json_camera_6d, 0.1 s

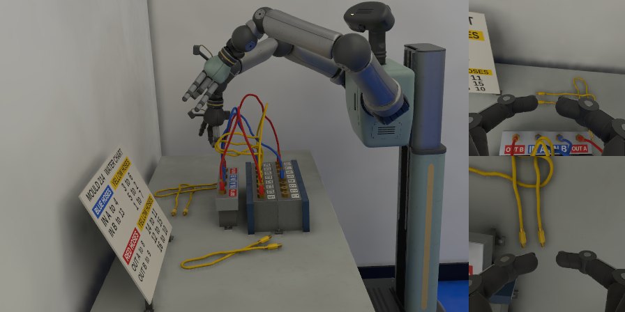R -80 -38 2054, -8 94 34, -26 -35 90, 17, tips 0 -18 129, 23 103 129, 0 17 131, -23 101 131. L -126 -183 1701, -67 67 32, 4 -40 92, 17, tips 0 18 129, 23 -103 129, 0 -17 131, -23 -102 129. Base. Camera 726, -5 -95 -30
{"right": {"position": [-0.080, -0.038, 2.054], "rotation": [-0.963, 0.021, -0.268, -0.258, -0.350, 0.900], "gripper": 0.017, "thumb": [0.000, -0.018, 0.129], "index": [0.023, 0.103, 0.129], "middle": [0.000, 0.017, 0.131], "ring": [-0.023, 0.101, 0.131]}, "left": {"position": [-0.126, -0.183, 1.701], "rotation": [-0.744, -0.624, -0.239, 0.042, -0.400, 0.916], "gripper": 0.017, "thumb": [0.000, 0.018, 0.129], "index": [0.023, -0.103, 0.129], "middle": [0.000, -0.017, 0.131], "ring": [-0.023, -0.102, 0.129]}, "base": [0.000, 0.000, 0.000]}

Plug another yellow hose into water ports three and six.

{"right": {"position": [-0.078, 0.012, 2.067], "rotation": [-0.965, 0.070, -0.253, -0.261, -0.336, 0.905], "gripper": 0.018, "thumb": [0.000, -0.019, 0.129], "index": [0.023, 0.103, 0.129], "middle": [0.000, 0.017, 0.131], "ring": [-0.023, 0.103, 0.129]}, "left": {"position": [-0.126, -0.183, 1.702], "rotation": [-0.745, -0.624, -0.238, 0.042, -0.400, 0.916], "gripper": 0.018, "thumb": [0.000, 0.019, 0.130], "index": [0.023, -0.102, 0.129], "middle": [0.000, -0.017, 0.131], "ring": [-0.023, -0.103, 0.129]}, "base": [0.000, 0.000, 0.000]}
